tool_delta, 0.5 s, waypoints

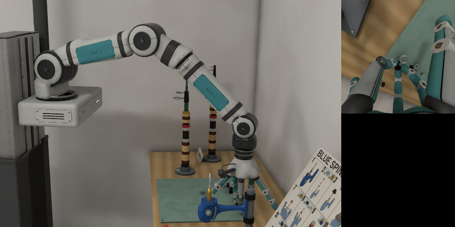R 232 631 1349, 0 100 0, 24 0 97, 11, tips 0 -13 146, 107 -35 135, 8 10 146, -8 11 147, -107 -35 135. Camera 681, 0 25 97, 100 -1 0

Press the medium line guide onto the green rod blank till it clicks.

R500500392500500501489t500504499i496502503m497497499r502496498l506502504
